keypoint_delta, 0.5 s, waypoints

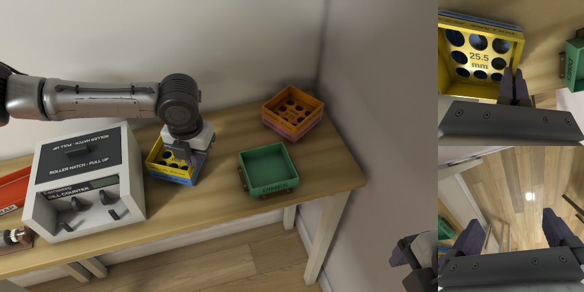R 208 448 103, 0 100 0, 19 0 -98, 94. L -116 562 428, 0 100 0, 95 0 -32, 2. Camera 620, -9 77 63, 99 11 0

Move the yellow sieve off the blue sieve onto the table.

R500500500 L552444491496501500507501503
